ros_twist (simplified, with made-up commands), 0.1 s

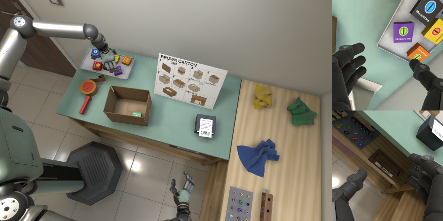R 657 -427 90, 38 74 -56, 88 -10 46, 70, tips 0 -45 145, 23 43 147, 0 43 146, -23 43 147. L 615 390 167, 11 -3 -99, 30 95 0, 75, tips 0 47 145, 23 -46 146, 0 -46 146, -23 -45 146. Base. Camera 583 -397 1224, 16 31 -94, 88 -47 0

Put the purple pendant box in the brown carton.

right_twist: {linear: {x: 0.000, y: 0.000, z: 0.000}, angular: {x: 0.00, y: 0.00, z: 0.00}}
right_gripper: {position: 0.071}
right_thumb: {thumb_x: 0.000, thumb_y: 0.000, thumb_z: 0.000}
right_index: {index_x: 0.000, index_y: 0.000, index_z: 0.000}
right_middle: {middle_x: 0.000, middle_y: 0.000, middle_z: 0.000}
right_ring: {ring_x: 0.000, ring_y: 0.000, ring_z: 0.000}
left_twist: {linear: {x: 0.012, y: 0.132, z: -0.260}, angular: {x: -0.02, y: -0.02, z: 0.22}}
left_gripper: {position: 0.076}
left_thumb: {thumb_x: 0.000, thumb_y: 0.000, thumb_z: 0.000}
left_index: {index_x: 0.000, index_y: 0.000, index_z: 0.000}
left_middle: {middle_x: 0.000, middle_y: 0.000, middle_z: 0.000}
left_ring: {ring_x: 0.000, ring_y: 0.000, ring_z: 0.000}
cmd_vel: {linear: {x: 0.000, y: 0.000}, angular: {z: 0.00}}
